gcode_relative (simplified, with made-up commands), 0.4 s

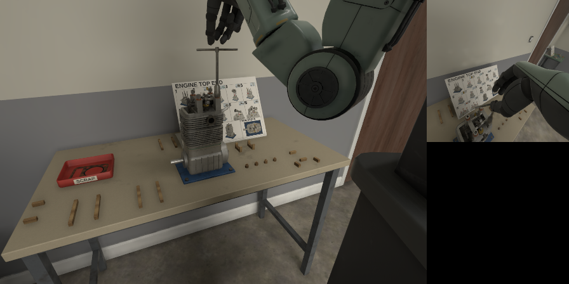R 473 265 1210, 31 29 -91, 84 -54 11, 25, tips 18 34 148, 30 76 150, 9 79 150, -13 49 74. Base. Camera -214 221 1218, 89 7 -45, 8 -100 -1

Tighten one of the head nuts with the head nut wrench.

G91 G1 X-1.0 Y3.5 Z-0.4 A-16.6 B9.5 C25.4 S58.8
M100 (thumb) 1.6 -14.3 0.0
M100 (index) 0.0 14.5 0.1
M100 (middle) -0.9 13.5 0.1
M100 (ring) 0.0 -0.4 2.6
